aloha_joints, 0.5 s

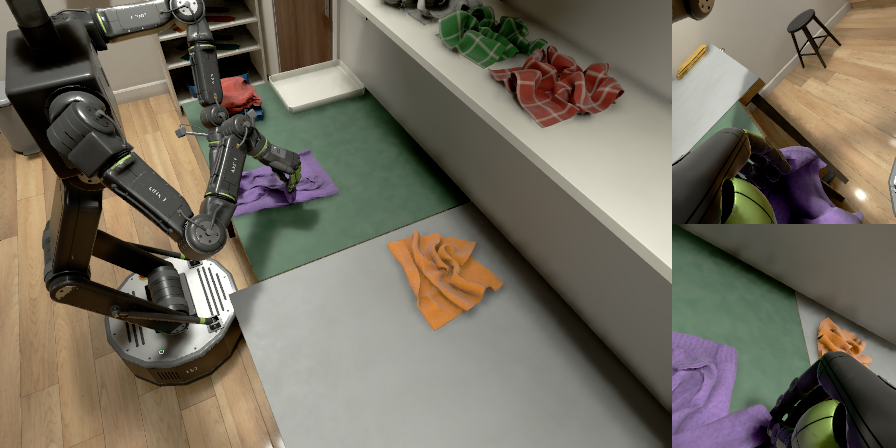R joints 34 41 -47 120 15 -99 73, 469 -220 926, 5 -2 -100, 90 -42 5, 0, tips 16 38 122, 20 52 125, 3 45 124, -13 47 122, -27 50 110. L joints 96 1 -140 103 29 1 54, 296 -85 834, -2 -6 -100, 24 97 -6, 50, tips 15 -14 124, 21 -79 125, 4 -80 125, -12 -79 122, -27 -82 109. Torso joints 477. Base. Camera 199 -1102 1803, 28 59 -76, 91 -42 0
[1.668, 0.014, -2.450, 1.794, 0.501, 0.019, 0.937, 0.52, 0.015, -0.014, 0.124, 0.021, -0.079, 0.125, 0.004, -0.080, 0.125, -0.012, -0.079, 0.122, -0.027, -0.082, 0.109, 0.599, 0.707, -0.812, 2.098, 0.256, -1.735, 1.274, 0.00, 0.016, 0.038, 0.122, 0.020, 0.052, 0.125, 0.003, 0.045, 0.124, -0.013, 0.047, 0.122, -0.027, 0.050, 0.110, 0.477, 0.000, 0.000, 0.000]

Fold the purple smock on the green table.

[1.684, 0.194, -2.314, 1.985, 0.531, -0.211, 0.988, 0.52, 0.015, -0.015, 0.124, 0.021, -0.079, 0.125, 0.004, -0.080, 0.125, -0.013, -0.079, 0.122, -0.027, -0.082, 0.109, 0.600, 0.707, -0.813, 2.098, 0.256, -1.735, 1.274, 0.00, 0.018, 0.056, 0.115, 0.020, 0.040, 0.120, 0.005, 0.040, 0.121, -0.013, 0.047, 0.122, -0.027, 0.049, 0.110, 0.477, 0.000, 0.000, 0.000]
